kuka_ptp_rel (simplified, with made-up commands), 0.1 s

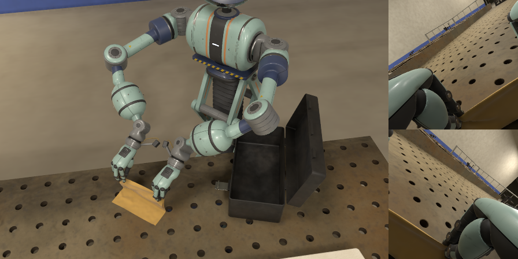R joints 85 19 -116 85 -157 57 -82, 678 -56 85, 29 -5 -95, 95 7 29, 0, tips 14 37 125, 24 45 124, 7 48 126, -10 43 56. L joints 90 27 -124 94 21 -56 114, 656 114 82, 29 -4 -96, -96 -8 -28, 0, tips 13 -36 125, 24 -45 124, 6 -47 125, -11 -44 55. Torso joints 465. Camera 1162 731 1212, -54 -45 -71, -61 79 -4

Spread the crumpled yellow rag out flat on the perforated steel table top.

R: PTP_REL {A1 -0.29, A2 -0.83, A3 -0.10, A4 -1.24, A5 -1.16, A6 0.67, A7 0.58}
R: GRIP(0.3)
L: PTP_REL {A1 -0.78, A2 0.49, A3 0.56, A4 -0.67, A5 -2.55, A6 0.91, A7 0.85}
